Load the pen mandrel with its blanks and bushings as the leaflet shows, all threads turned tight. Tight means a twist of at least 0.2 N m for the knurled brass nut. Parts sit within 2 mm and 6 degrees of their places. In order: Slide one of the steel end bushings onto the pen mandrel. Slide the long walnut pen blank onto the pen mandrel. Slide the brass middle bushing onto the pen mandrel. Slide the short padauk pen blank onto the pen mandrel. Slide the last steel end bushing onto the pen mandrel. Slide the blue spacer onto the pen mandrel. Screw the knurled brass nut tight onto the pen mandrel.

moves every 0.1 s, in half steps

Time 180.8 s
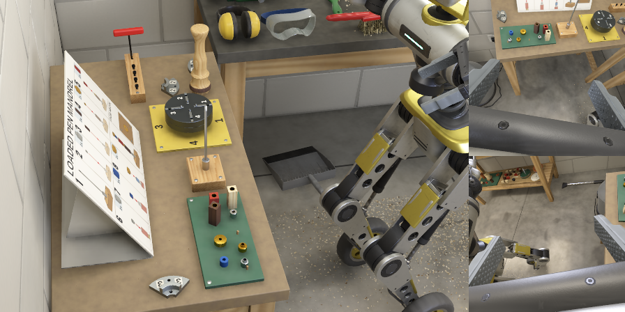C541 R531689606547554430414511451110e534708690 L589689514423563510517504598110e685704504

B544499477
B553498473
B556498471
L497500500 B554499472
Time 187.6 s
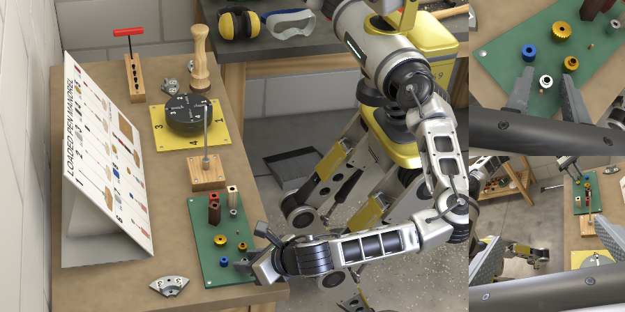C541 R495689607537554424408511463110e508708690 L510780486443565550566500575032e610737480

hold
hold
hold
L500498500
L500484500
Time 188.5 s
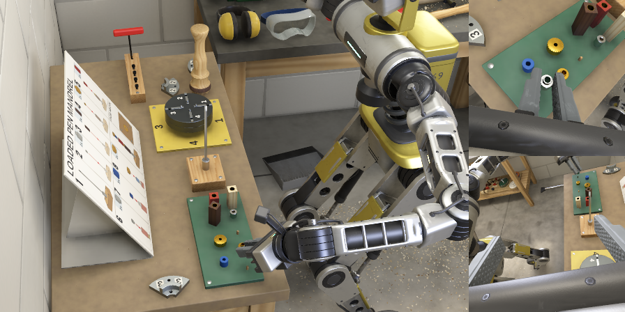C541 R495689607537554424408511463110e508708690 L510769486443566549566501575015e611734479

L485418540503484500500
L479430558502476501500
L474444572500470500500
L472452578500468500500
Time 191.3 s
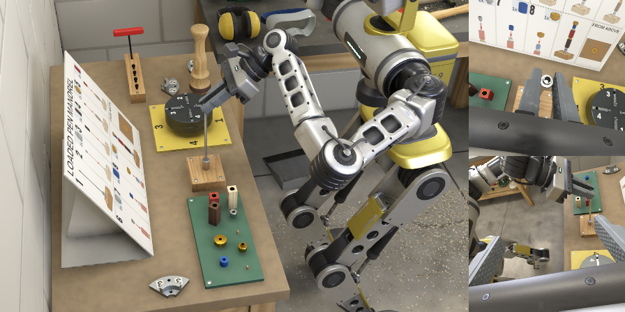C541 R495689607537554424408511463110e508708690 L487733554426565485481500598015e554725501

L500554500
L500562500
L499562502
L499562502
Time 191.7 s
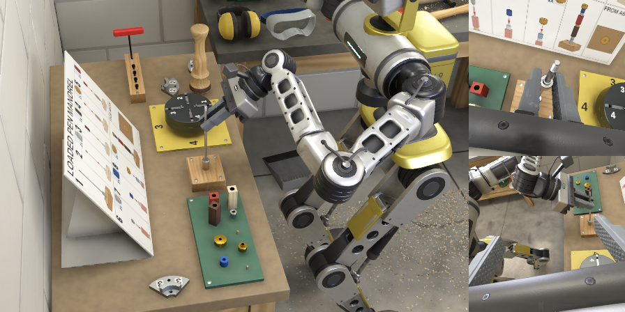C541 R495689607537554424408511463110e508708690 L487746554426565485480500598015e556732499

L500562500
L500562500
L500562500
L500560500e511524499
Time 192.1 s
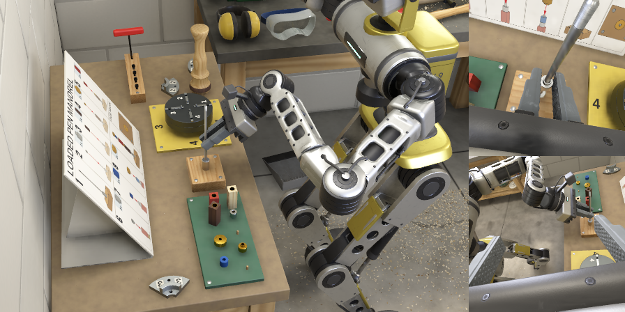C541 R495689607537554424408511463110e508708690 L487760554426565485481500598015e559739499

L500552500e510516498
L500540500e507516501
L500528500
L500518500
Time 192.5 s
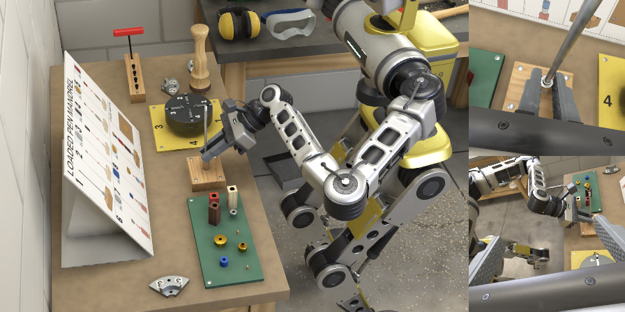C541 R495689607537554424408511463110e508708690 L487768554426565485481500598015e561743498

hold
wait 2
L500502500501500498515
hold
hold
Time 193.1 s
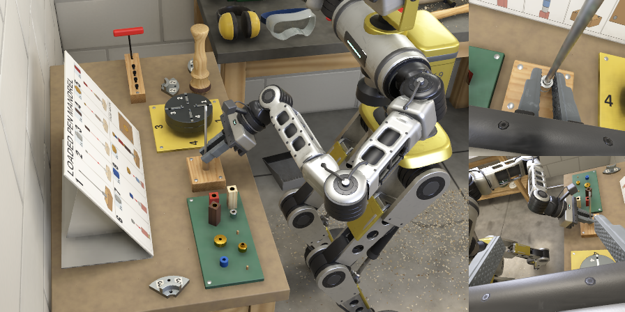C541 R495689607537554424408511463110e508708690 L487769554426565486481500598015e561743498

hold
hold
hold
L509496502
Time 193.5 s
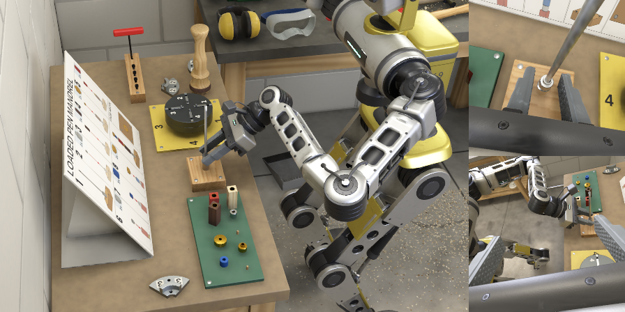C541 R495689607537554424408511463110e508708690 L487769554426566486481500598030e561743498

L522490505
L536482501500494500504
L547478490503488497500
L540482473505480494500
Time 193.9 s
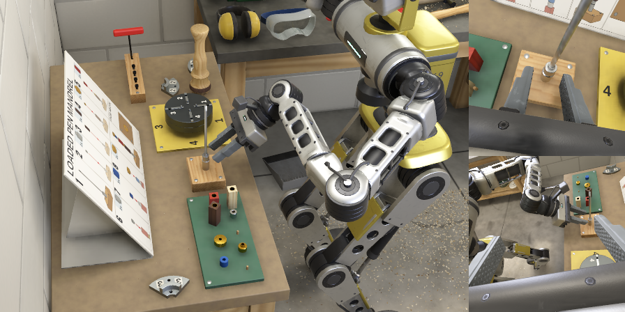C541 R495689607537554424408511463110e508708690 L495765553427566483476499597034e562742497

L519490458505474491500
L501498449506470489500e502482491
L495500447507468488500e500474490
L495500447509468489500e502474491
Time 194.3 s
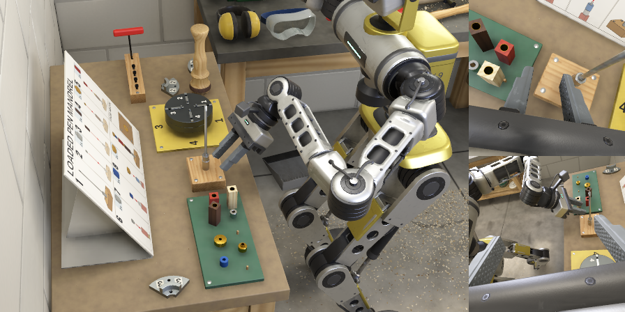C541 R495689607537554424408511463110e508708690 L497764543438573472456497590034e563739495

L495500449508468491500e501480496
L496502448506468489500e500484497
L493500448506470489500e501484496
L495500447508470491500e502476494
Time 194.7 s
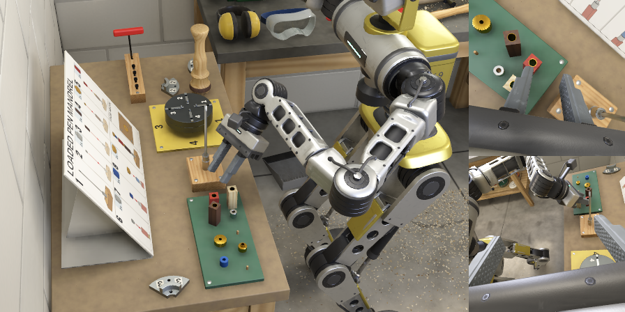C541 R495689607537554424408511463110e508708690 L496765531451579463435496576034e563735494

L496500448508468491500e501476496
L497500451506468489503e496480499
L495500452506470489500e496474499
L496500455508472491500e498478499
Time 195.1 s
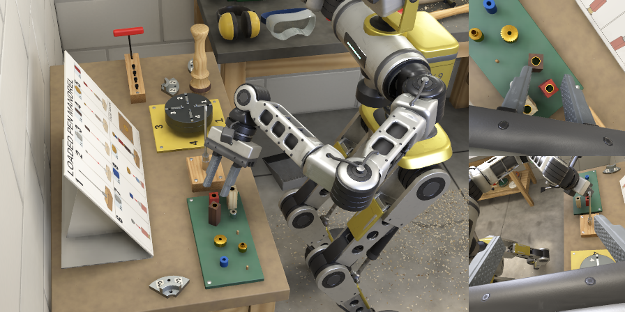C541 R494689607537554424408512463110e508708690 L495765520468584457419498558037e563730493

L497498459506474492500
L499500473504484495500
L499500489501494498500
hold
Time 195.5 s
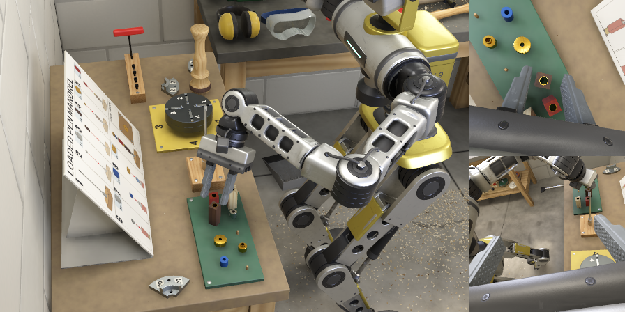C541 R495689607537554424408511463110e508708690 L494764514477587457412500547037e563728493

hold
L499500502500500500500
hold
L500506500
L500518500
L502530501
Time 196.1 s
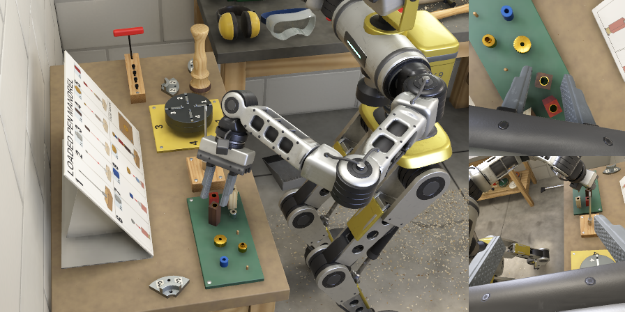C541 R495689607537554424408511463110e508708690 L494766514477587457412500547037e563729493

L502536501
L500534500
L500528500
L500516500
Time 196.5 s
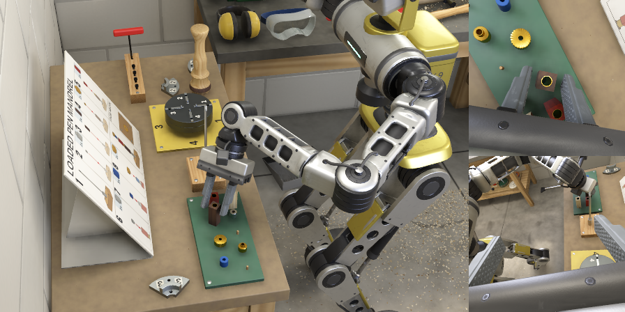C541 R495689607537554424408511463110e508708690 L494773514477587456412500547037e563732493

L500506500
hold
L500500500500500500463
hold
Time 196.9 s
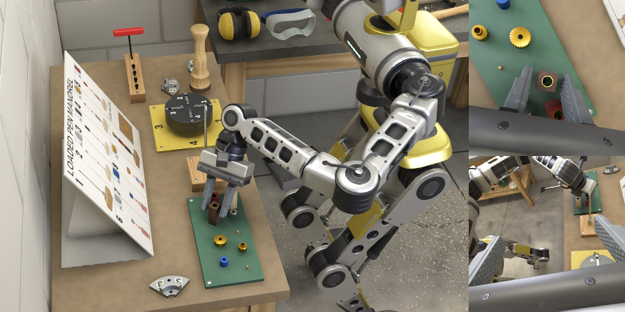C541 R495689607537554424408511463110e508708690 L494774514477587456412500547019e564732493

hold
hold
L500498500
L500484500
L500466500
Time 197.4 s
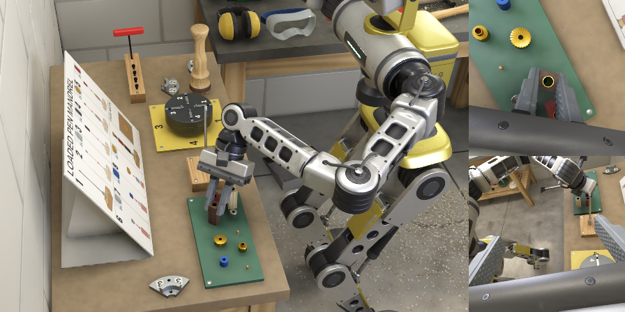C541 R495689607537554424408511463110e508708690 L494773514477587456412500547019e563732493

L500444500
L499426504500502500500e496456499
Re500500500 L497416513500510500500e494428501
L495412525500520500500e502412501
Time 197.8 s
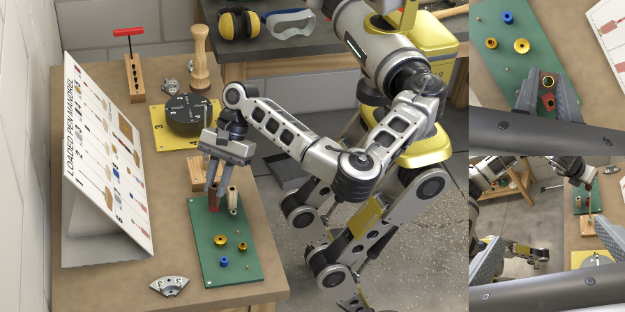C541 R495689607537554424408511463110e508708690 L494758515475587457413500550019e562722493

L493422533500528500500e499428507
L493436541500532500500e499456507
L491446542500534500500
L493448541500534500500
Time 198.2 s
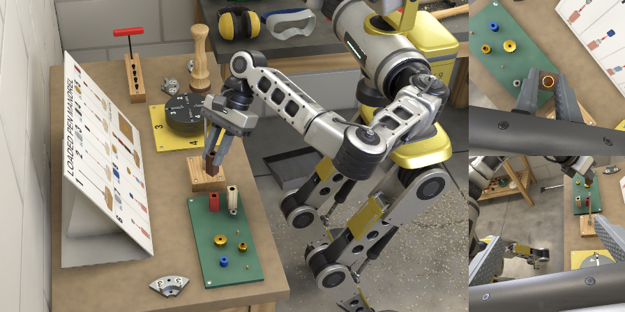C541 R495689607537554424408511463110e508708690 L492743524466587464427500569019e562710495

L493446541500534500500
L491448542500534500500
L491448542500534500500
L493448543500534500500
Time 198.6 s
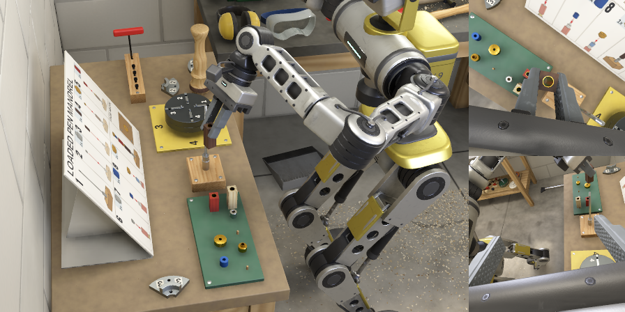C541 R495689607537554424408511463110e508708690 L491731533458587474448500585019e561705497

L492450548500534500500
L491454552500534500500
L492468560500530500500
L492480563500526500500
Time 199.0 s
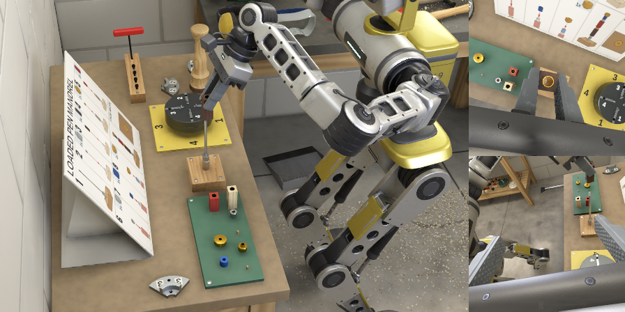C541 R495689607537554424408511463110e508708690 L489721545453587485471500596019e557701502

L491492555500518500500
L494500542502510501500
L498502522
L501502506500502500500
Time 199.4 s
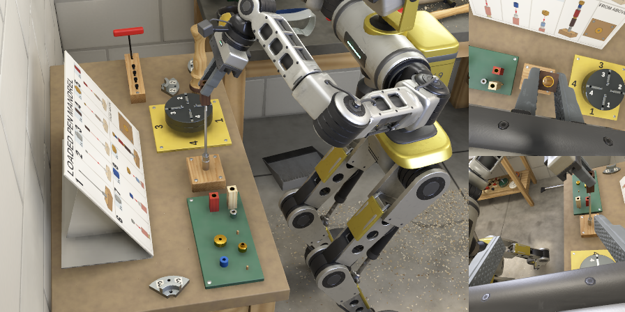C541 R495689607537554424408511463110e508708690 L488720554451587490480500598019e554700506

hold
hold
L498506499
L500514497
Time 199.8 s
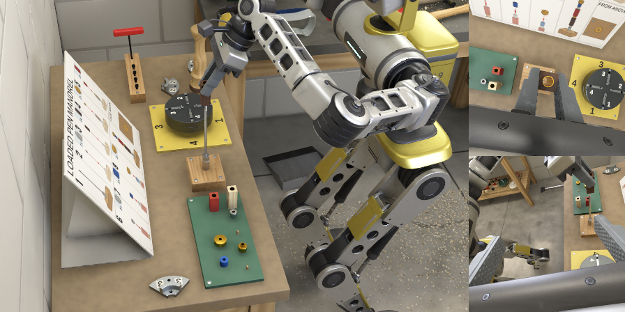C541 R495689607537554424408511463110e508708690 L488721554451587490480500598019e554701506

L500518497
L500522500
L500538500
L500556500
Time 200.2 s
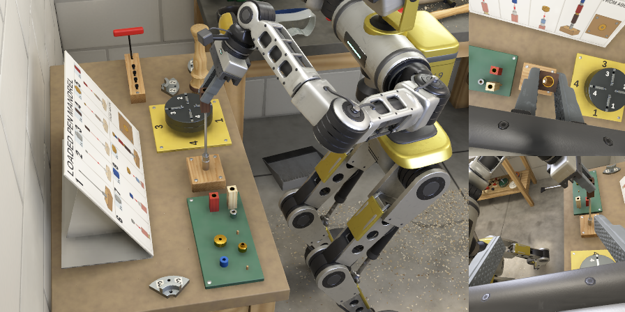C541 R495689607537554424408511463110e508708690 L488727554451587490480500598019e554704504

L500564500
L500566500
L500566500
L500566500
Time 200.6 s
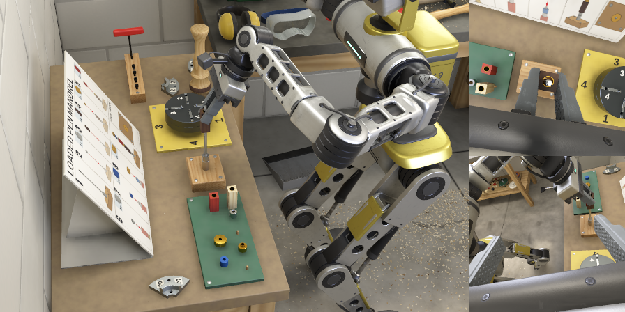C541 R495689607537554424408511463110e508708690 L488741554451587490480500598019e554711502

L500564500e502522494
L500562500
L500550500
L500536500
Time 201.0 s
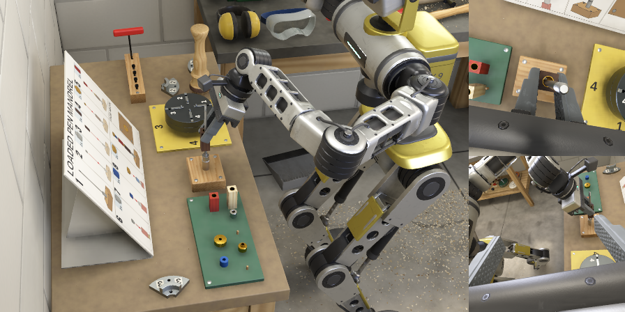C541 R495689607537554424408511463110e508708690 L487755554451587490480500598019e555716500

L500518500
hold
hold
L501500498
L503500500
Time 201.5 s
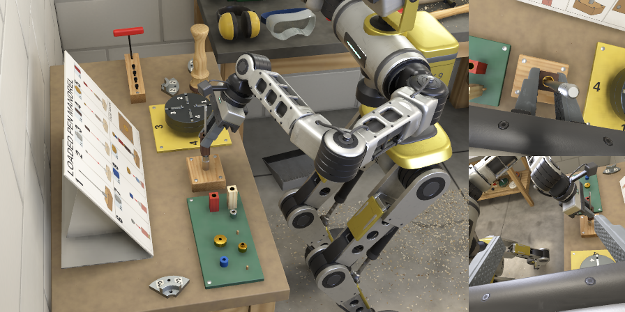C541 R495689607537554424408511463110e508708690 L488757554451587490480500598019e555718500

L503504500
L500508500
L500508500
L500506500
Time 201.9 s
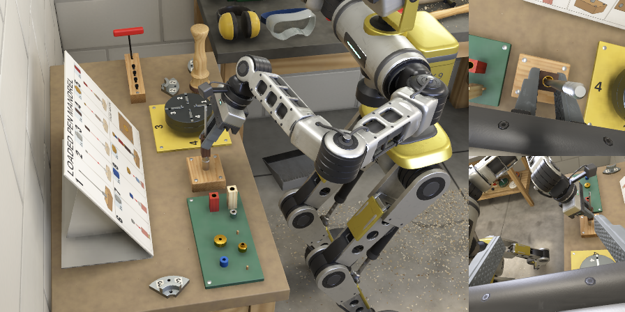C541 R495689607537554424408511463110e508708690 L488758554451587490480500598019e555718500

L500504500
hold
hold
L500500500500500500515
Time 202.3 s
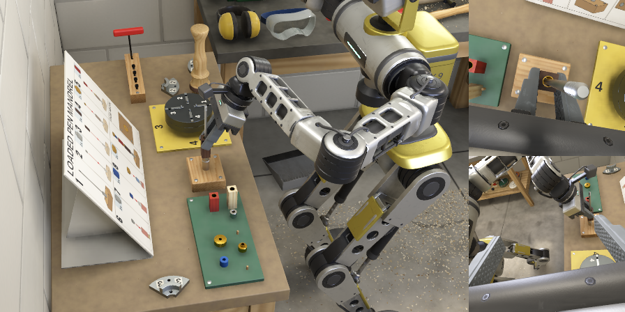C541 R495689607537554424408511463110e508708690 L488759554451587490480500598019e555719500

hold
hold
hold
L509500502
L525498505
